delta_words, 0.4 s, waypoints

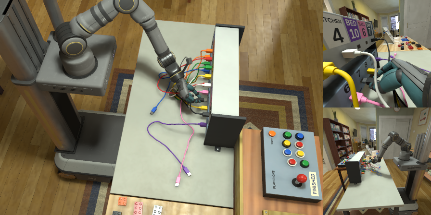R 162 1172 751, 80 58 -15, -19 0 -98, 4, tips 12 28 105, 13 51 106, 5 37 55. Base. Camera 1262, 0 86 52, 100 0 0

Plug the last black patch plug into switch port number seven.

R right 9 near 2 tipaway 0 close 4t501507498i501493498m500500500 B500500500
